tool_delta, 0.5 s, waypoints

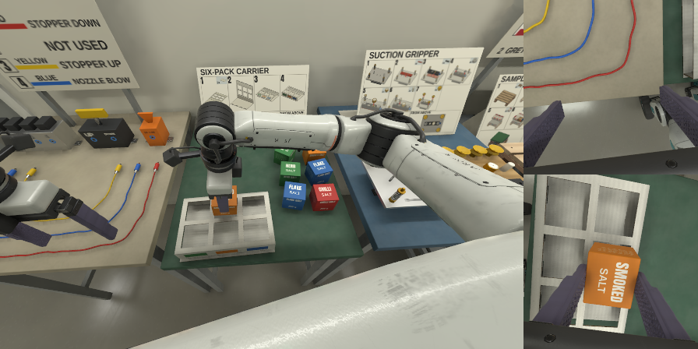R -104 453 277, -11 99 9, -10 -10 99, 61. L -396 404 149, 0 100 0, 99 0 10, 128. Base. Head -15 52. Camera 577, 0 79 62, 100 0 0

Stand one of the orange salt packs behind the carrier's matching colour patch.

R497497512500500500490 L500500500 B500500500
